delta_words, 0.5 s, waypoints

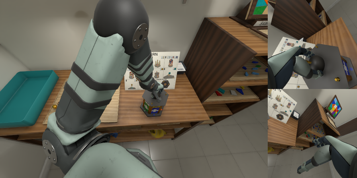R 402 262 81, 0 100 1, 55 -1 84, 81, tips 13 -10 103, 18 89 104, 3 90 105, -11 90 102. L 138 513 348, -1 100 0, -76 0 -65, 49, tips 12 -8 105, 20 -69 106, 5 -70 105, -8 -36 47. Base. Head 33 53. Camera 684, 0 80 60, 100 0 0

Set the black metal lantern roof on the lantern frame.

R right 0 tipaway 0 L down 6 tipaway 0 close 15t501490499i500505499m500506499r500501500 B500500500 E497498
